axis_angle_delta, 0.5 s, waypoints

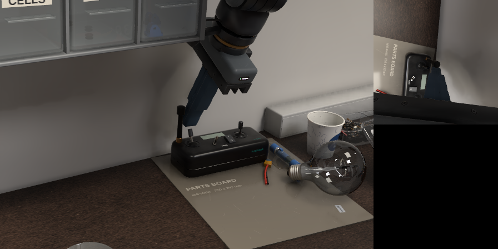R 779 10 841, 41 7 -91, 91 -6 40, 0. Camera -12 565 1271, 75 -52 -42, -54 -84 6

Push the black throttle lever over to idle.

position: -0.2 0.0 -1.0; rotation: 0.03 -0.99 -0.13 0.4
